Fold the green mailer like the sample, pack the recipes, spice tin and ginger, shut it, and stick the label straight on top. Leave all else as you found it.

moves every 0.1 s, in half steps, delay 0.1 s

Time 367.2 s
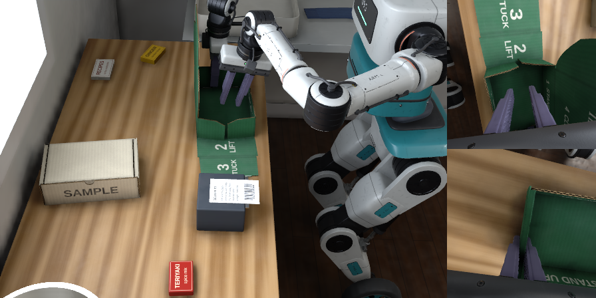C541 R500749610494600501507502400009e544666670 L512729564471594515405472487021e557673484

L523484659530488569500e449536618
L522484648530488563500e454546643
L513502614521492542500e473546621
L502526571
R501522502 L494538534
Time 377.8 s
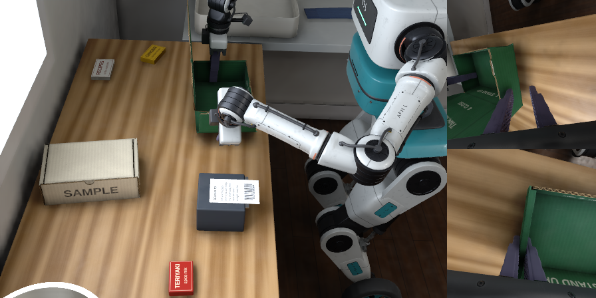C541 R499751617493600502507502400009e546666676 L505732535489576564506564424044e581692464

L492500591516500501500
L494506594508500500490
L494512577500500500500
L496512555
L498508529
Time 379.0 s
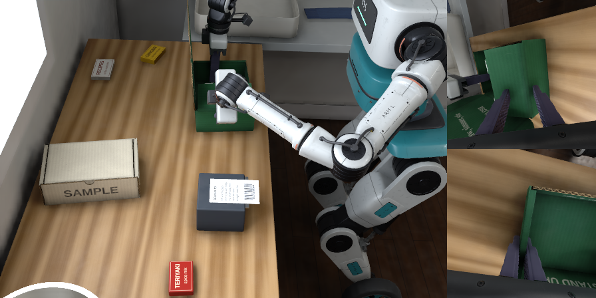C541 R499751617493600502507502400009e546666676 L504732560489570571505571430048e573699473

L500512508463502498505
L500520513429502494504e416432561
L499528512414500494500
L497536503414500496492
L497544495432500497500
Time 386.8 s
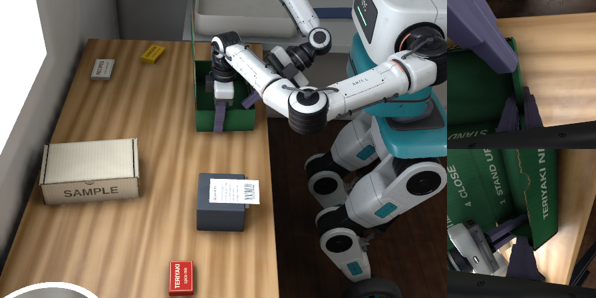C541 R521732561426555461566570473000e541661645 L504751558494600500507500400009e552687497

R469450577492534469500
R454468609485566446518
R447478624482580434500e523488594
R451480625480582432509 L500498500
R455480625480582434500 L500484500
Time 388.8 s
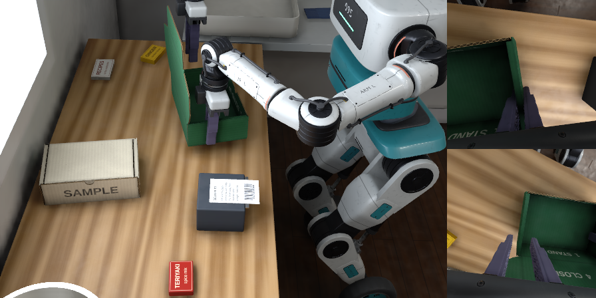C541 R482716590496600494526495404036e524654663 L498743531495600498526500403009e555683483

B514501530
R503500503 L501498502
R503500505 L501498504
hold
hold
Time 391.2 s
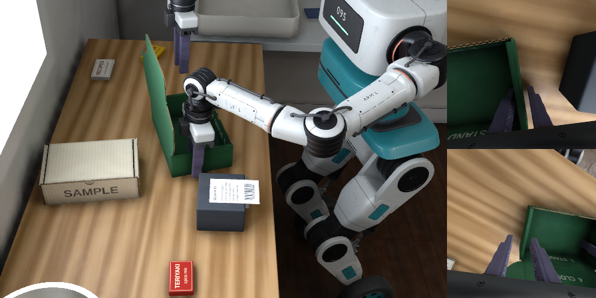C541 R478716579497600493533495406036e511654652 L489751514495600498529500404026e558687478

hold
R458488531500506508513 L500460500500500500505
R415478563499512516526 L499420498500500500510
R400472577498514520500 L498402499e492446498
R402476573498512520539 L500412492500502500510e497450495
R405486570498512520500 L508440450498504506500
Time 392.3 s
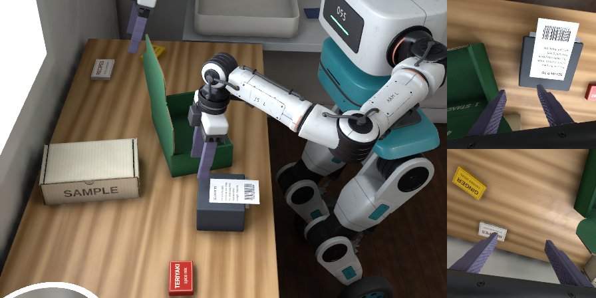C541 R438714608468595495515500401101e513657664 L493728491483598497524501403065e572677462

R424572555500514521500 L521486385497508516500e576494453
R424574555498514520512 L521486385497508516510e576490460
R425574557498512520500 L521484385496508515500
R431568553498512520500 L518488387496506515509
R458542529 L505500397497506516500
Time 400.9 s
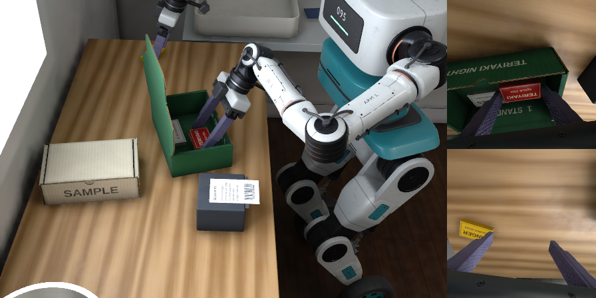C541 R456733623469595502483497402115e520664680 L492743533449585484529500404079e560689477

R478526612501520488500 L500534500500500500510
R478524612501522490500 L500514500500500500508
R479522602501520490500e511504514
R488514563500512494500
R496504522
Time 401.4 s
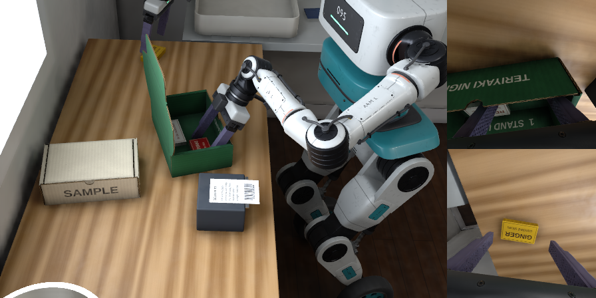C541 R450740651481598507465500406115e525667687 L492749533449585484529500404088e561694477

hold
hold
hold
hold
hold
R501530496500502500496 L500458500
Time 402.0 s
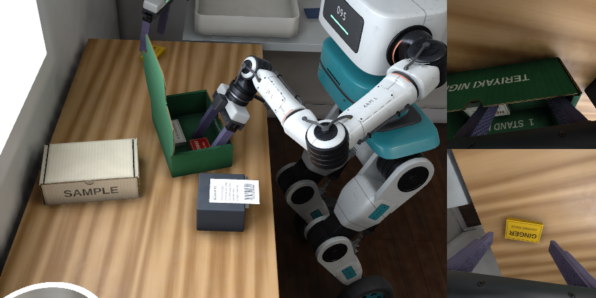C541 R450740652480598507464500407115e526667688 L492750533449585484529500404087e561694477

R501556496500502500484 L500416500
R501556498 L500402500
R500538500 L500412500e487454500
R500518500 L500446500e492466500
L500482500
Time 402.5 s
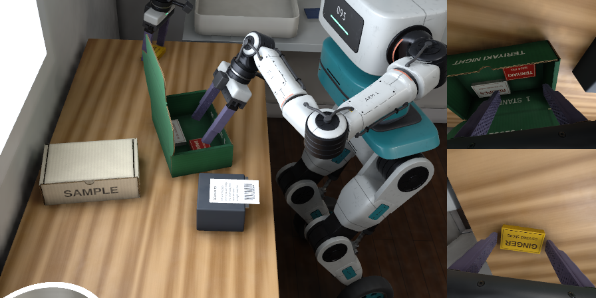C541 R450750652481598507463500407099e525671687 L492730533449585485529500404087e559685477

hold
R500500500500500500480
hold
hold
hold
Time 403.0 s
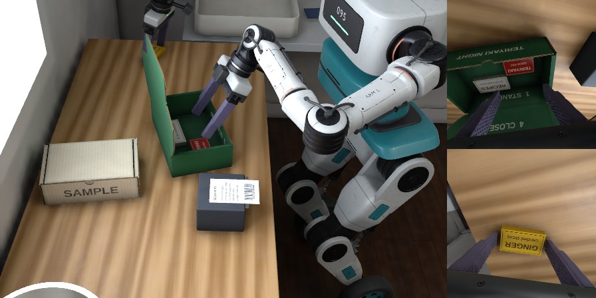C541 R450751652481598507463500407094e525671687 L492728533449585484529500404087e558683477

hold
hold
R500492500
R500458500
R500428500
R501446498
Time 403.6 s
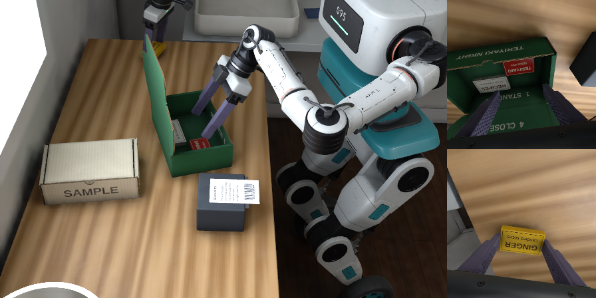C541 R450745652480598507463499407083e525670687 L492728533449585484529500404087e558683477

R501480498
L500500500
hold
R502498492500498500500 L501494498498504499500
R519486449500488500500e494490492 L495468488482522499500
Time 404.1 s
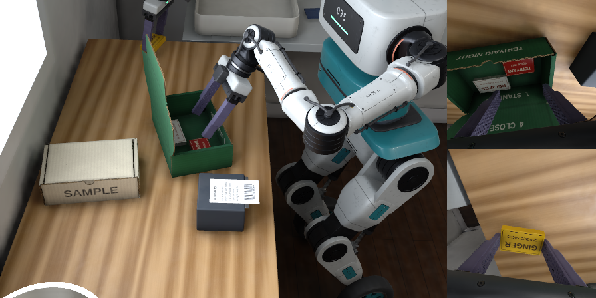C541 R450740651481598507463500407083e526668688 L492728533449585484529500404087e558683477

R537472402500480500500e487480482 L492438479466544496500
R547464382502476501500 L493424473458552494500
R548466379500474500500 L493424473456554493500
R547468380499474498500 L492426477456554495500
R545468380499476498500 L490424476456554495500
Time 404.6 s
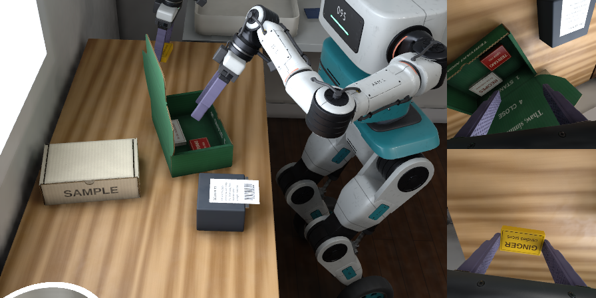C541 R460733624479598504483500401083e522664682 L490711527445581479487467407087e559670475

R546474378500476500500e469480441 L490424476456554495500
R548482379500474500500e471478435 L490424476458554494500
R548488379498474499500 L490424476458554494500
R546492376498474499500 L490426476456554495497
R548498377500474500500 L491434474456554495500
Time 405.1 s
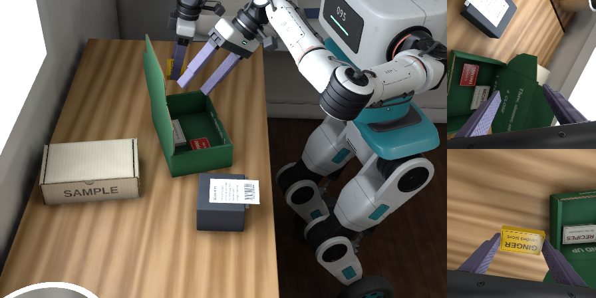C541 R473727591479598499507500400083e513659665 L488690521437575477445437445087e564656472

R548500377500476500500 L489446472462550495500
R548500377498476499500 L493468481478530498500
R544506384498476499500 L497490495492510500500e510488495
R527540429498484499500 Le502492501
R509576478
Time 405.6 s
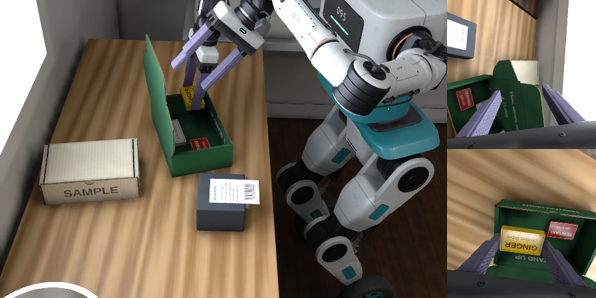C541 R486728559480598495529501404083e508659639 L486680517433571479432430479084e569650468

R500594500
R499590504
R500564500
R500536500499500502510
R499514502500500500507
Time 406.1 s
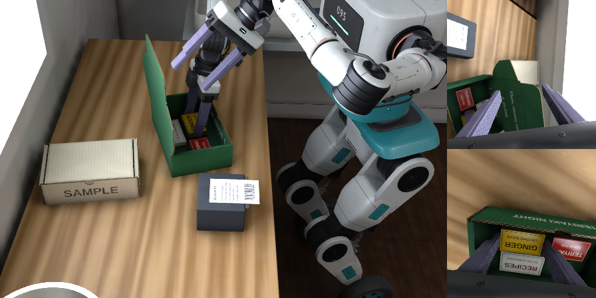C541 R486749558480598494530500405083e507669636 L486680517433571479432430479084e569650468

hold
hold
hold
hold
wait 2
R500458500
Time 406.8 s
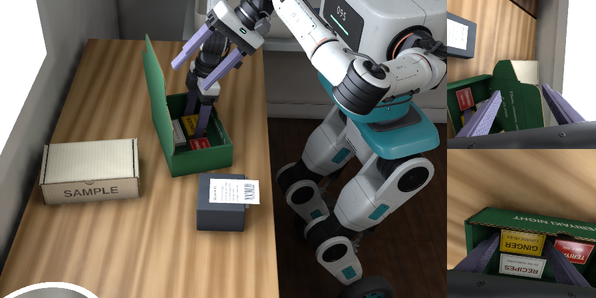C541 R486750558481598494530500405090e507670636 L486680517433571479432430479084e569650468

R500416500e503452505
R501400498e505442504
R498406501498506499495 L498498506
R485420516493532496500 L483494539
R472436533486560492489 L467490572
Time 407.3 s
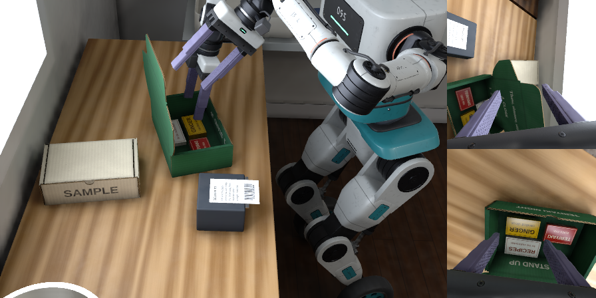C541 R486731558480598493528499404090e508660637 L486680517433571479432430479084e569650469

R465444542482572491500 L459494576
R465444542482574491490 L457504556
R467442541482574491500 L450518523
R465444540482572491494 L442534498
R465444540482572491500 L436556484e485528508
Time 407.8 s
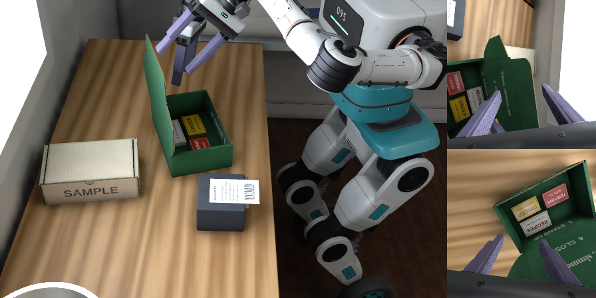C541 R478714568483598490465484408073e510654647 L475681532433572479432430479084e557649483

R465444540482574491494 L439570480498500506482
R464442539482574491500 L472550490492500527500
R465444540482574491495 L510522501485502550462
R465442542481574492500 L527508506483502560500
R463448535484570491500e513476514 L526524505482500553481
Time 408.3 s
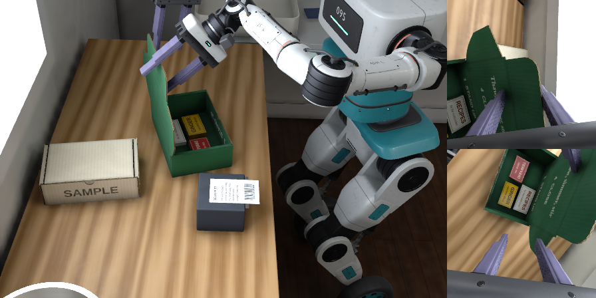C541 R468698579483597484413477456056e513650656 L465692529420555475447417484056e556657481

R452476501488552492500 L512534501486500542500
R449502467493532496500 L506530500491500531490
R470508468496516499500 L506518500492500527500
R489502488499504502497 L504510499494500521532
R498500501 L495494496503498488500e502480499
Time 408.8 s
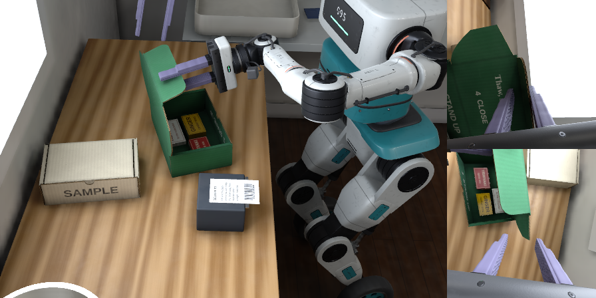C541 R458692579481596482402481499056e512647651 L469695531406517471484401495030e555667480

L486476492514498452540
R500500500500500500500 L486464492518500437540
L492466491520502439540
R500500500 L510470459516502453527
L528478417512500466514
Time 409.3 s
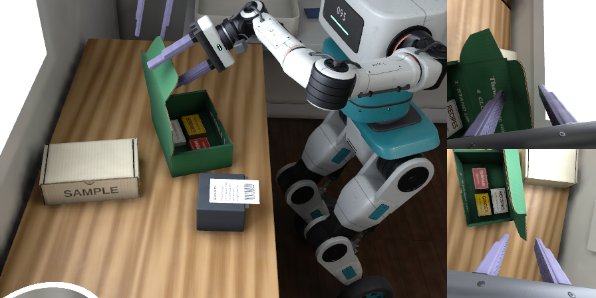C541 R457692579480596482402480499053e512647651 L467689529419552475450415485070e557656480

L537488386509500469500
L536496383512498466482e556492443
L534512420527490458500
L534526462542480450466
L532532484547474447500
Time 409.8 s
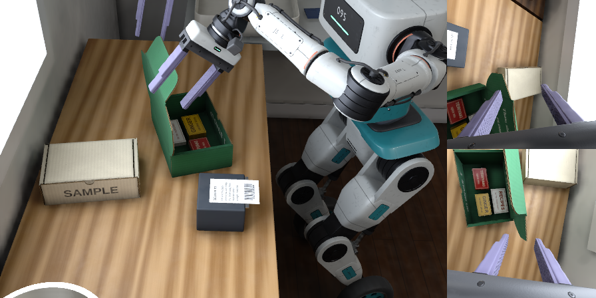C541 R458692579480596482402480498053e512647651 L476687503442580484425440471070e569653467

L530528490544476450500
L520516495528484469500
hold
hold
hold
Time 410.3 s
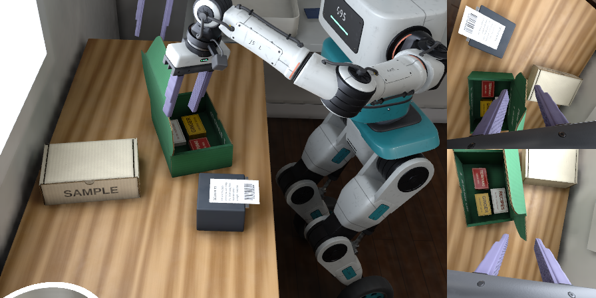C541 R457692579480596482402480499053e512647651 L482692501474597505418481446054e564654472

hold
hold
L499502498
hold
hold
hold
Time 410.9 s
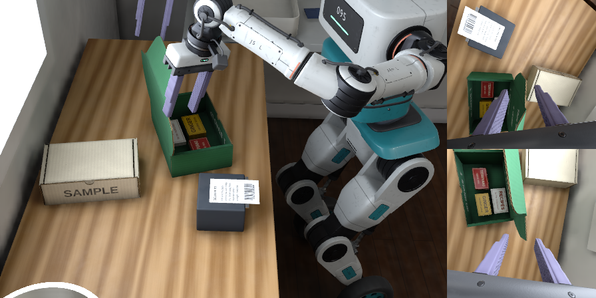C541 R457692579480596482402480499053e513647651 L481693501474596504418480446054e564654472

R488534492500500500497 L487534500500500500496
R478568483 L477566500500500500476
R478576483 L475574501
R491556489 L485558502500500500460e496522499
R513530500499500502460 L510532509500500500460e507510490
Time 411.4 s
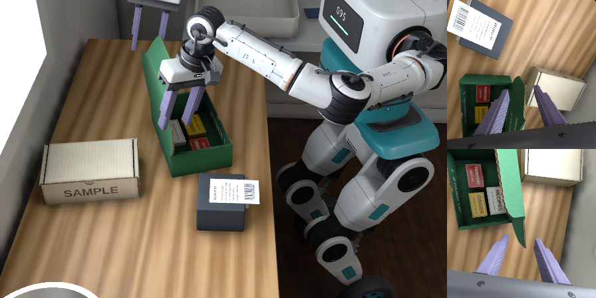C541 R454704577481597482402480498050e511652649 L478704501474597504418480446040e562660472

R531512507500502500460 L532510513502498501500e519502478
R543506510496510499470 L542510514502488501500e527504472
R547508510494526498500 L543508517503472503500e527506472
R545508503488552497500 L539508524509446505500
R542508493482576497500 L530510527515422506500
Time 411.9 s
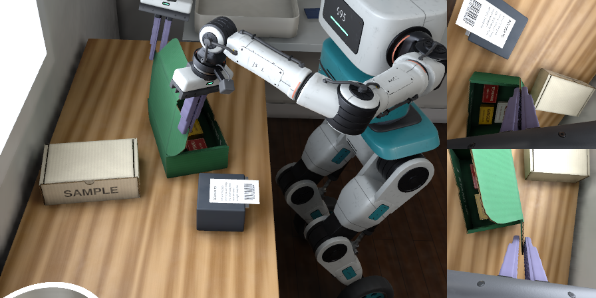C541 R462709578479596482402480508011e512654656 L485709504472596504424480438002e567662466

R537510486480588498500 L521510529518412509500
R532506484478590498500 L518510532520410510500
R528506477476590497500e499484483 L511510534522410511500e488496513
R526508474473590499500 L508510536521412512500
R524508476475580501500 L505510533520420516500
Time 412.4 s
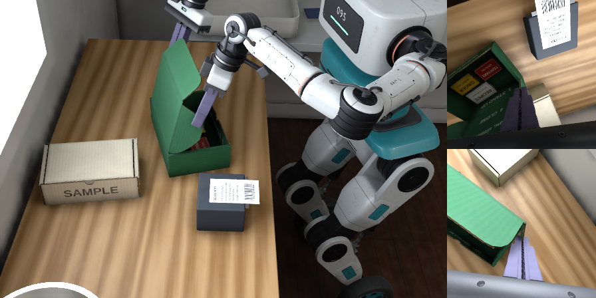C541 R472711574466593485438490578002e513651657 L491711513464593494493491401002e568663466

R521510479476566505500 L505512526517434520500
R520516489478540517500 L511518518507460527500
R523524500484516527500 L520526510497482532500
R525530507486504533500 L523530507490496535500
R524532511490498535500 L522534504487502536500
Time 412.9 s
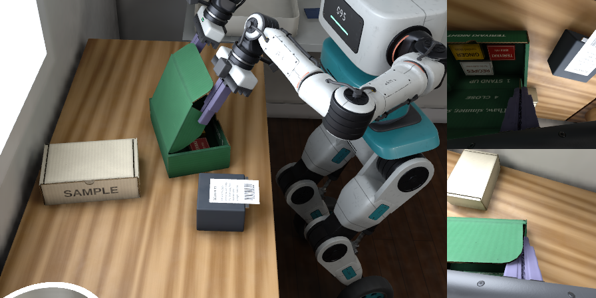C541 R478715570447583486481505598002e512651655 L494715520448584482541506409002e566666467

R519534512494494536500 L520534502484506535500e510526488
R516534511494492534500e494526498 L519532499483508530500e503524497
R512530510496492528500 L513528498485506525500
R508524507500494521500 L509522498486504519500
R505514504499496510500 L503510497493502510500
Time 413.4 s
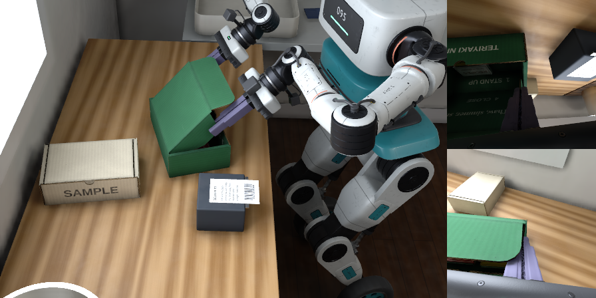C541 R483723573423560477474504596002e511658656 L499723521424560476533504406002e569673464

L499502498
R500502500501500498500
hold
hold
L498498499500498500514
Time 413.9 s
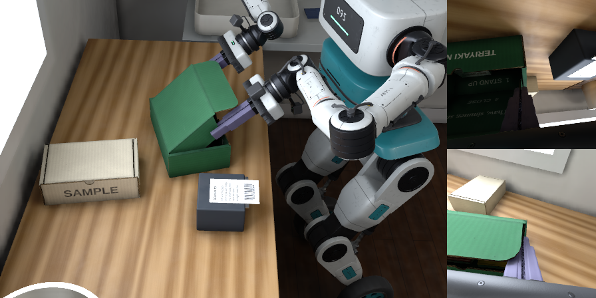C541 R483724573420555476472502596002e510660654 L500725520421556476531503405002e569675464

hold
hold
hold
hold
hold
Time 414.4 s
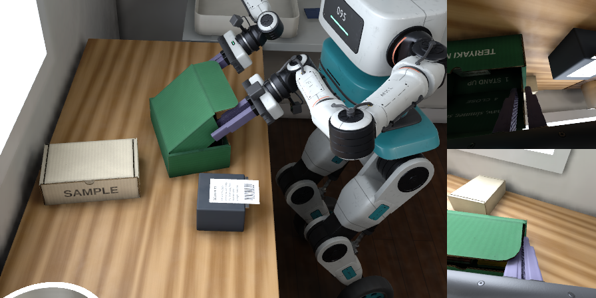C541 R483724573420555476472502596002e510660654 L500725520421556475532503405016e569675465

L506498502
L531482509498498499500
L555468512496496499497
L551474488493490496500e491486510
L530486455490482491510e501480498
L497478439498486470500
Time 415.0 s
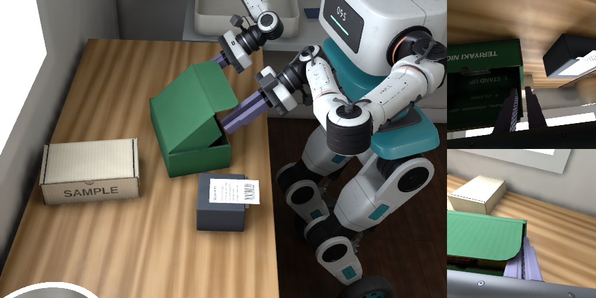C541 R483724573420555476472502596002e510660654 L509720520422556470536500407016e567674466

L473460442505498454522
L479444473486526463500
L497440503461552483509
L508440515448564493500
L508440517447566495509e530452490
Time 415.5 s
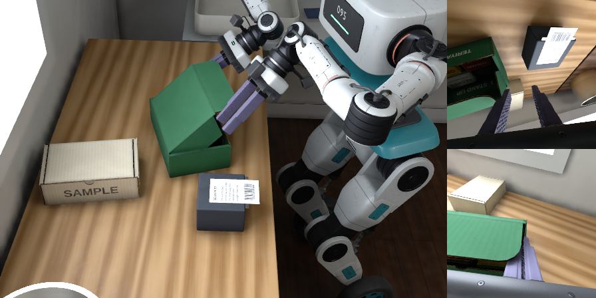C541 R483724573420555476472502596002e510660654 L506708511435570469521477405044e575662460

R500502500499500498500 L505444518447566495500
L503450526446566493500
L492470548440562485500
L481492572433558479500
L474506584434554477500e430450577
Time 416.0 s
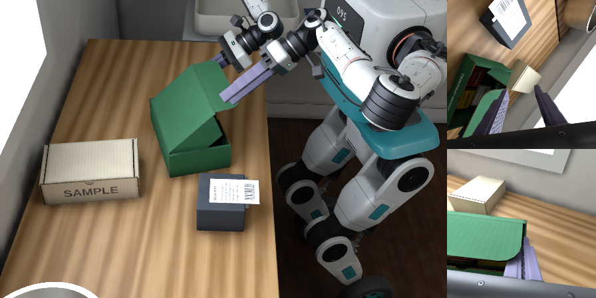C541 R483724573420555476473502596002e510660654 L507695518424562479464434434053e579650460

L473514580442548479500e437456580
L481524557464530487500
R500502500499500498514 L492532535
L497522516
L499508504
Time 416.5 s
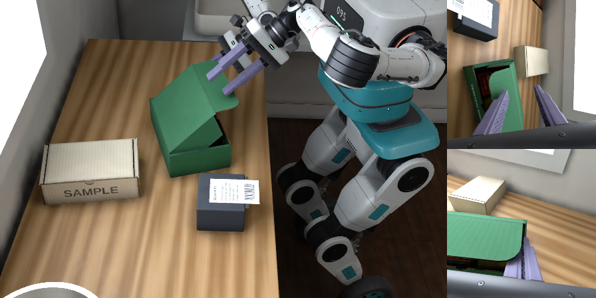C541 R483724573420555476472502596002e510660654 L502700536427565478438424482053e564643478

hold
L500502500
R498498499500500500500
R504496501
R529480508502502501500
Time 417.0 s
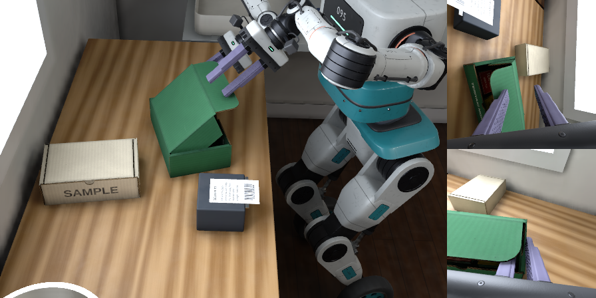C541 R483725573421556476472503596016e510660655 L502700536427564478438423482053e563643478

R552466521502504501497
R534472541508512502500e502478492
R498484556513518500510e505478504
R461478549519514476500
R442466533519506456500
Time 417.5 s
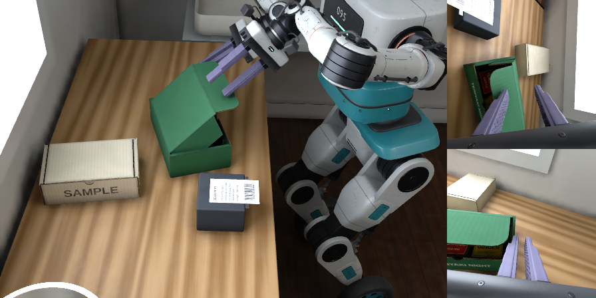C541 R489719583420559487481495598013e511656654 L502700536427564478438423482053e563643478

R463470512510500465500
R489488501
hold
hold
hold
R500500500
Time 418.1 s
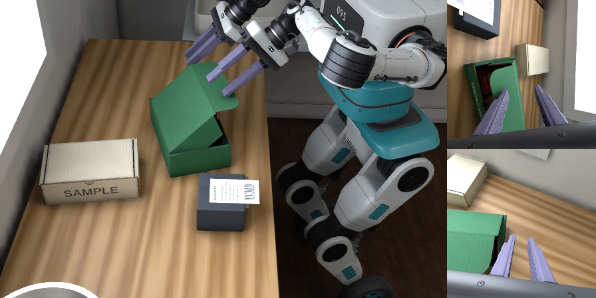C541 R482714586433574493481492598026e515650664 L502701536427564478438423482053e563643478

hold
hold
R500500500498500499500
hold
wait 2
R452498492489490486500
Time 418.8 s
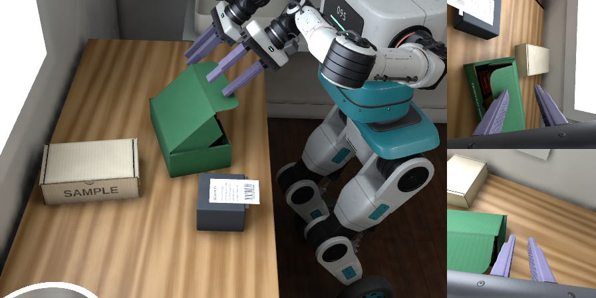C541 R482714586433574492481493598026e515650664 L502701536427564478438423482053e563643478

R404494485481482474508
R385496479485486473500e503518518
R389502466494490477521e483504464
R401508448502494480500
R416512436505498483540
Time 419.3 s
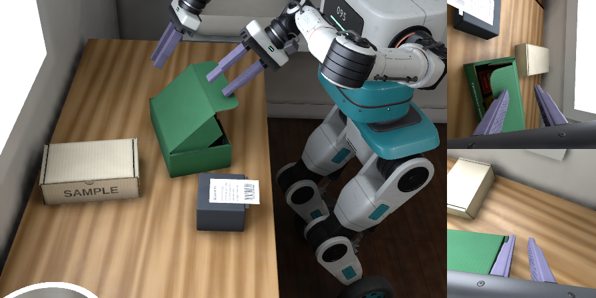C541 R457714579451585479471507596026e515654667 L502700536427564478438423482053e563643478

R454514416505498489540
R489516395503498497540
R507516381502500499540 L500500500
R514518381502500499540
R517530397500500500540
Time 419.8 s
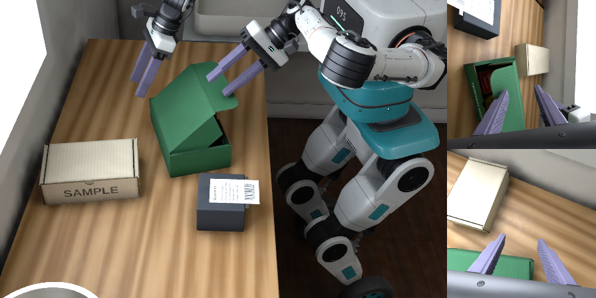C541 R450718553459590483471505596066e509656637 L502701536427564478438424482053e563643478

R520548418500500500540
R521576456500500500519
R524594488
R527566508e494518519
R530522511 L499506502
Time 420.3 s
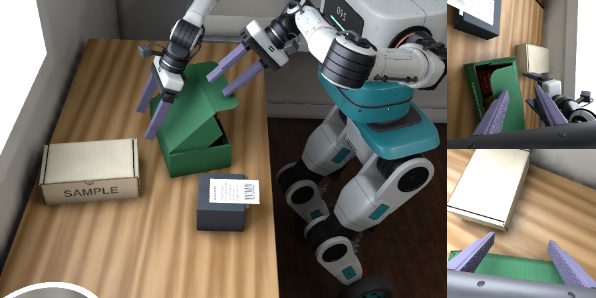C541 R456736540460590483471505596109e510664620 L502701536427564478438424482053e563643478

R519500508 L499530502
R506500502 L496556501500498500500
L487562496
L477554493
L473542492
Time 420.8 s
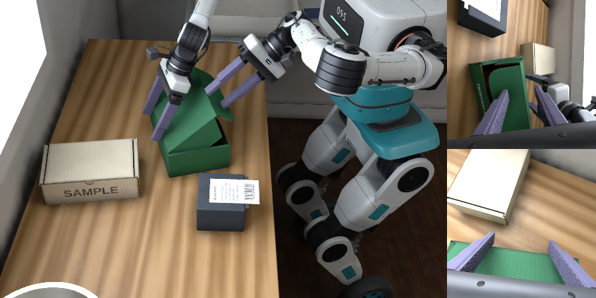C541 R459736541459590483471505596110e509664623 L500711536427565478438424481053e560648479

L473536492500500500494
L485538496e493516504
L500542500499500502487e490518507
L513550504e487526509
L518554503501500496497e490526507
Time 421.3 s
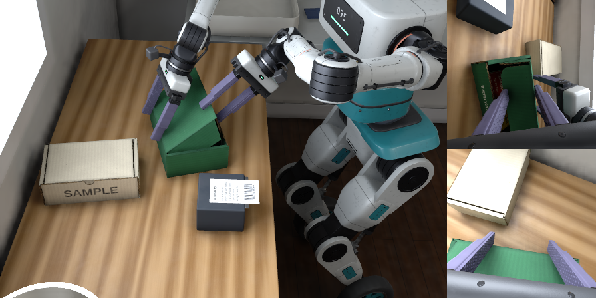C541 R459736541459590483471505596109e509663623 L498721536427564478438424482054e558654479

L524538505506498479500
L529518506510498465504
L531524509508500473500
L527538508
L515540506
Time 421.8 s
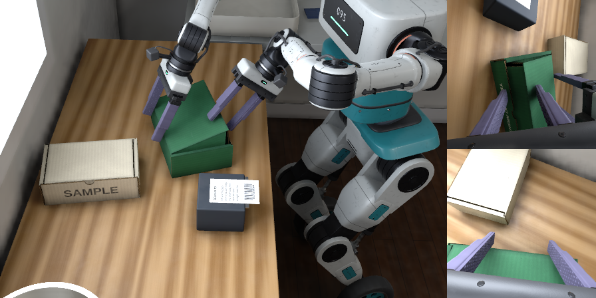C541 R460737541460590483471505596109e509664623 L505730537439577481426436477059e558657479

L508538502
L502534501499500502500
L502530501
L502518501
hold
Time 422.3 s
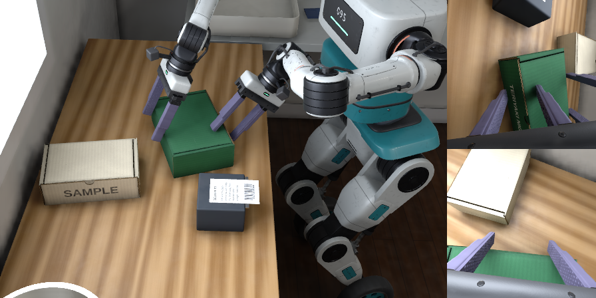C541 R460737541460590483471505596109e509664623 L506739538438576481427435478059e556663480

hold
R492492493500498500500 L508454502499498502500
R485478487500494500500 L514410494498496506495e514444494
R489436488 L509416446499502510500e554446445
R494404500500498500473 L500448398499510512491
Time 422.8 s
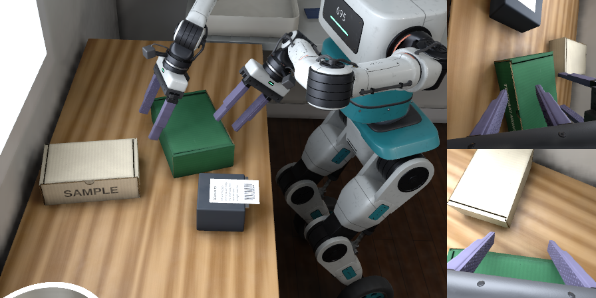C541 R458733539460590482469505595109e509663622 L508727537436574480429433478058e557658480

R495428540 L499464373499516512500
R491472583500502500460 L499464373497516512496
R488494605500502500460 L499462375497514512500
R490496605500500500460 L499464373499514512495
R491496602500500500460 L502466371499514512500
